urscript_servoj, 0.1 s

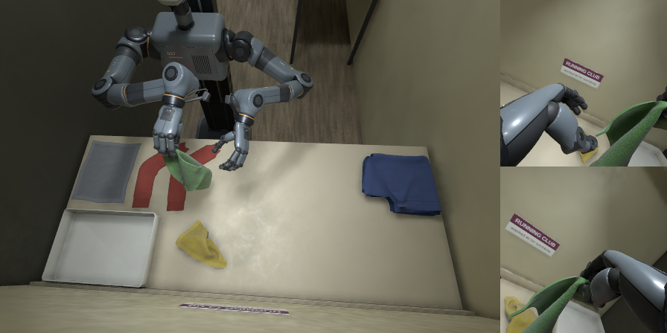R joints 92 27 -56 97 28 -105 79, 615 61 476, 48 -8 -88, 86 -16 48, 0, tips 17 47 119, 25 59 124, 6 58 124, -13 53 121. L joints 21 64 -6 134 42 -60 107, 591 190 394, 47 -73 -49, -85 -52 -5, 55, tips 16 -11 124, 27 -83 125, 6 -82 124, -16 -82 121. Torso joints 643. Base. Camera 949 347 1196, -38 -6 -92, -7 100 -4
servoj([1.6062, 0.4762, -0.9758, 1.6995, 0.4970, -1.8405, 1.3776]) # right
rq_move(255) # right
set_thumb([0.017, 0.047, 0.119]) # right
set_index([0.025, 0.059, 0.124]) # right
set_middle([0.006, 0.058, 0.124]) # right
set_ring([-0.013, 0.053, 0.121]) # right
servoj([0.3722, 1.1134, -0.1048, 2.3336, 0.7379, -1.0510, 1.8740]) # left
rq_move(110) # left
set_thumb([0.016, -0.011, 0.124]) # left
set_index([0.027, -0.083, 0.125]) # left
set_middle([0.006, -0.082, 0.124]) # left
set_ring([-0.016, -0.082, 0.121]) # left
set_torso([0.643])
set_base([0.000, 0.000, 0.0000])

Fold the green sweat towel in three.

set_thumb([0.021, 0.069, 0.107]) # right
set_index([0.023, 0.039, 0.115]) # right
set_middle([0.006, 0.049, 0.120]) # right
set_ring([-0.013, 0.054, 0.121]) # right
rq_move(109) # left
set_thumb([0.016, -0.012, 0.124]) # left
set_base([0.000, 0.000, -0.0001])
